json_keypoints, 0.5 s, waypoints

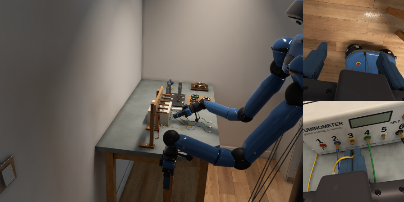R 666 -459 43, 86 7 -51, 9 -100 0, 5. L 571 285 57, 0 0 -100, 0 -100 0, 94. Base. Camera 409 1351 888, 22 -90 -37, -97 -25 3
{"right": {"points": [563.2, -467.7, 103.6, 665.2, -446.3, 42.8, 667.4, -471.2, 42.8]}, "left": {"points": [571.6, 284.8, 177.0, 571.5, 227.8, 57.0, 571.5, 341.8, 57.0]}, "base": [0.0, 0.0, 0.000]}

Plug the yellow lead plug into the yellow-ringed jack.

{"right": {"points": [563.6, -467.8, 100.6, 668.0, -448.5, 43.8, 669.7, -468.8, 43.7]}, "left": {"points": [571.4, 285.0, 177.2, 571.4, 228.0, 57.2, 571.4, 342.0, 57.2]}}
